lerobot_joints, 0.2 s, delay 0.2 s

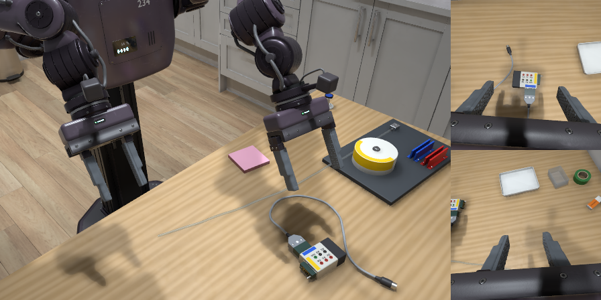R joints -27 123 38 119 -59 -6 150, 556 -295 206, 64 -6 -77, -10 -100 0, 50. L joints 116 -3 -121 53 -56 12 145, 728 -20 186, 57 -9 -82, -15 -99 0, 96. Torso joints 612. Camera 1027 -501 646, -59 54 -60, 67 74 0
{"right_j1.pos": -27.0, "right_j2.pos": 123.2, "right_j3.pos": 38.4, "right_j4.pos": 119.3, "right_j5.pos": -59.1, "right_j6.pos": -6.1, "right_j7.pos": 150.2, "right_grip.pos": 46, "left_j1.pos": 115.9, "left_j2.pos": -2.8, "left_j3.pos": -120.6, "left_j4.pos": 53.2, "left_j5.pos": -55.6, "left_j6.pos": 12.2, "left_j7.pos": 145.2, "left_grip.pos": 87, "t1.pos": 611.7}

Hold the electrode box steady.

{"right_j1.pos": -26.8, "right_j2.pos": 123.4, "right_j3.pos": 38.5, "right_j4.pos": 119.0, "right_j5.pos": -59.3, "right_j6.pos": -5.6, "right_j7.pos": 150.2, "right_grip.pos": 46, "left_j1.pos": 116.2, "left_j2.pos": -2.9, "left_j3.pos": -120.6, "left_j4.pos": 53.0, "left_j5.pos": -55.9, "left_j6.pos": 12.6, "left_j7.pos": 145.1, "left_grip.pos": 87, "t1.pos": 600.7}
